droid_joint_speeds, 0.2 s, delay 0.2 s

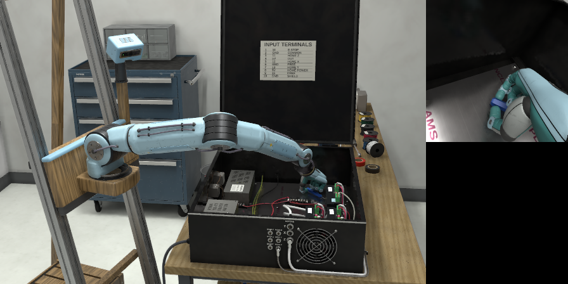R joints 3 75 58 82 -61 24 15, 819 378 737, -23 13 -96, 59 81 -3, 5, tips 17 32 107, 18 59 107, 6 45 63, -10 41 56, -22 42 51. Torso joints 550. Camera 1310 -1493 1633, -40 85 -34, 91 42 -3

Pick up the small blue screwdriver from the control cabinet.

[-0.46, -0.52, -0.73, 0.19, -0.50, -0.31, 0.77, 0.84, 0.000, -0.036, 0.003, -0.005, 0.038, 0.002, 0.000, -0.001, 0.024, 0.001, -0.005, 0.020, -0.002, -0.005, 0.005, -0.004]
